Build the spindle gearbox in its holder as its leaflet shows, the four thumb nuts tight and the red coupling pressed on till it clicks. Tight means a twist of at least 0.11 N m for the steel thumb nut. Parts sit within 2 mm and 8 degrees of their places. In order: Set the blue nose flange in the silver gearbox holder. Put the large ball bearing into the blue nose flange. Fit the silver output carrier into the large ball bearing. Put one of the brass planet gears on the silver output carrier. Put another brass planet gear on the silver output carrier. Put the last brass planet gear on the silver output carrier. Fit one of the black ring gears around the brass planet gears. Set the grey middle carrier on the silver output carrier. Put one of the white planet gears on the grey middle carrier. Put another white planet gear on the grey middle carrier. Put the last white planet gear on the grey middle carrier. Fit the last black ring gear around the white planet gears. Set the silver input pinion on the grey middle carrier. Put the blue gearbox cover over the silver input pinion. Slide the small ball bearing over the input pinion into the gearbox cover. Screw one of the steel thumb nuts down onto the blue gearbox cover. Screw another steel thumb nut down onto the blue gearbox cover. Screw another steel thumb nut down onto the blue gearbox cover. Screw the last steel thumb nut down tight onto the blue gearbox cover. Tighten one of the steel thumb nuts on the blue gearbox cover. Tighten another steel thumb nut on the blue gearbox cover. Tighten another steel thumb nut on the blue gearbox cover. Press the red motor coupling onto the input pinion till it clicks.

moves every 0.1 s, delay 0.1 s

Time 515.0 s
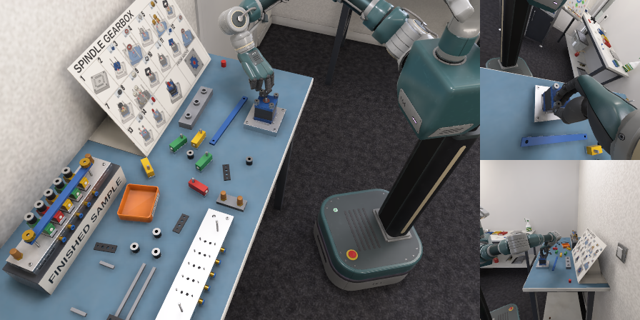C552 R517703476501600501559501419007t516537623i524559625m505559625r490543556l478541551e563642541

R502499499500559501500
R501499499499555500500t501509497
R501499498499550500500t501508498i499495498
R501499498499535501500t500503499i499498499m500498499
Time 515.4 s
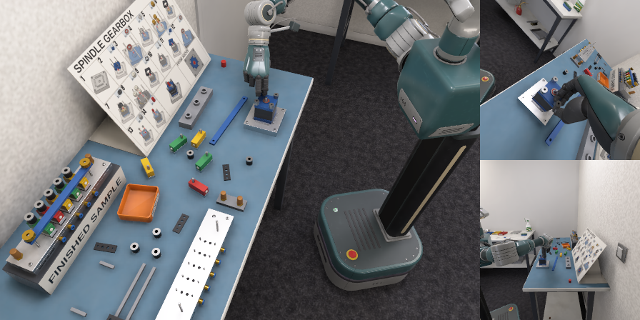C552 R517703476501600501483501401006t517537623i524559625m505558625r490543556l478541551e577644555

R501498498499515501500t500500499i500501500m500501500e507500505
R500498499500489500500t500500499m500502500e494518503
R500497500500466500500t501500500i500502500m500502500e482530498
R500497500500451501500i500501500m500501500
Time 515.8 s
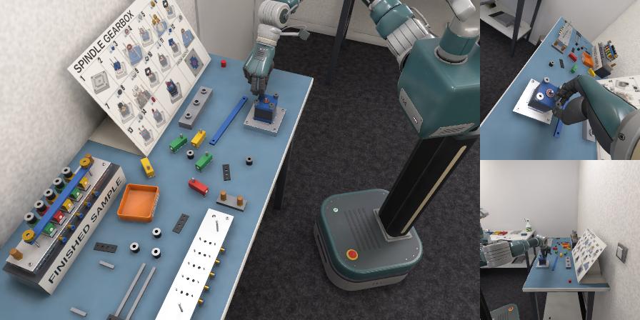C552 R517702476500600500460500408010t516535624i524560625m505559625r490543556l478541551e580644558

R500495500499444501500t500499500i500502500m500502500
R500494499499441501500t500497500i500503500m500503500
R500495499499440500500i500503500m500503500
R501497498500440500500i500502500r500500501
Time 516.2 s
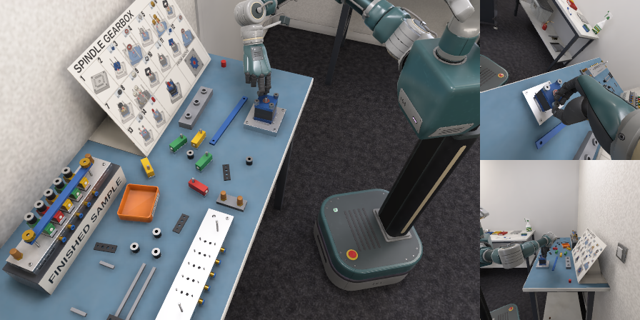C552 R516701476499600500530500405014t517534624i524563625m505562625r490543556l478541551e568650550

R501499498500440500500t499498500m500502500r500499502l501498503
R501499499500440500500t499498500i500499500m501501500r500498506l501498505
R501500499501440500500t499497500r500499504l500499504e475495457
R501500499501440501500t499498501r500499506l500500502e482481458
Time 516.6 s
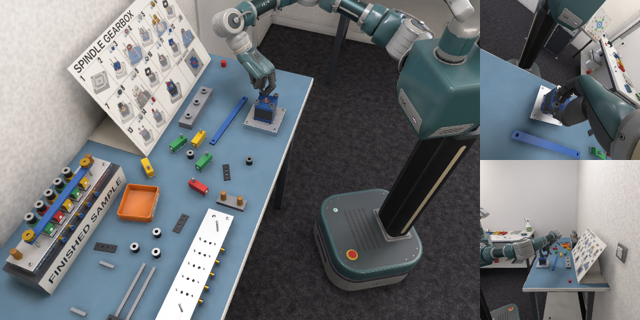C552 R516701476500600499591500458019t516531624i524565625m506564625r490542559l479540554e555651534

R501499498501440501500r500499505l500500502e491467460
R502499499500440501500r500499503e497463464
R502499500501441501500m500501500r500500502l500500502e501469473
R502499501501441501500l500500502e505472482
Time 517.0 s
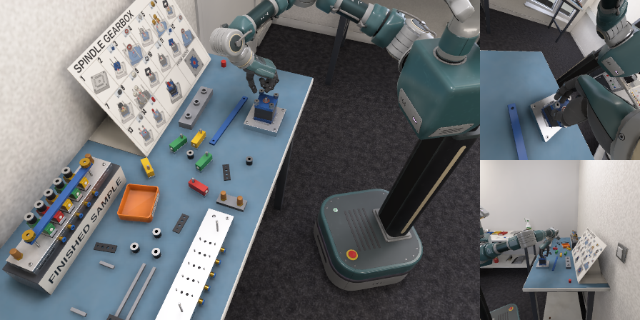C552 R516701475500600499593501538020t515529625i524564625m506564625r490540565l478539557e550641519

R502499501501440500500e507478492
R502500500500440500500
R502500499500440500500l501500501e510490512
R502500499499441500500
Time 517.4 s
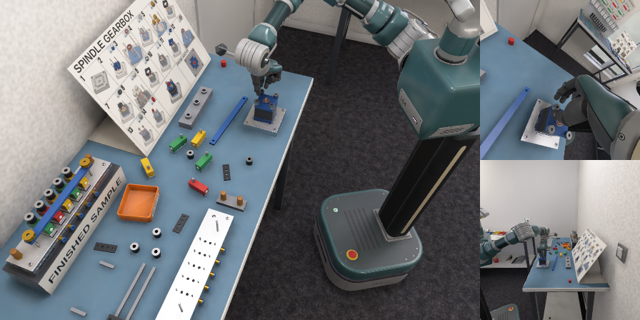C552 R517701475500600500535500594021t515529625i524564625m506565625r490540566l478539559e553632516

R502499499500441501500
R502500499499441501500
R502500499499440500500
R503500499499440500500
